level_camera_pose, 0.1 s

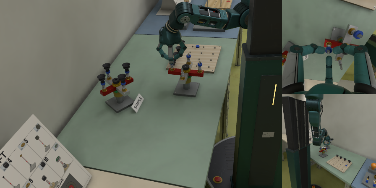R 49 727 1220, 0 100 0, 81 0 -59, 23, tips 0 -21 136, 17 10 136, -17 10 136. Base. Camera 877, -7 59 81, 99 12 0
R512682555500600500581500441023t500500500i500500500m500500500 B500500500

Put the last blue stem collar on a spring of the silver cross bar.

R515677561500600500576500435029t500498500i503502500m497502500
